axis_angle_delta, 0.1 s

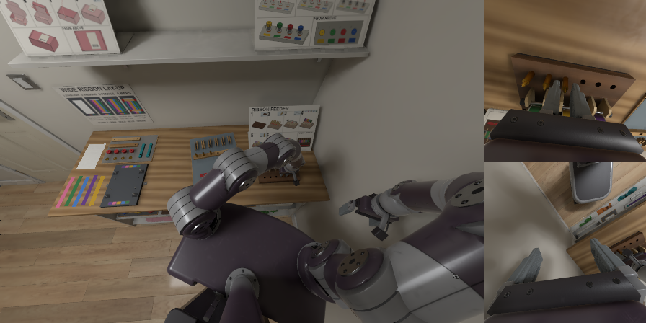R 277 -320 307, 0 0 -100, 0 100 0, 94. L 490 -51 63, 17 8 -98, -42 91 1, 22. Base. Head 21 59. Camera 6 22 915, 48 19 -86, 36 -93 0

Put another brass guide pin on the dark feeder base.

right position: 0.0 0.0 0.0; rotation: -0.85 -0.53 -0.05 0.1
left position: 0.0 0.4 3.5; rotation: 0.58 0.78 0.22 0.1
base: 0.0 0.0 0.0
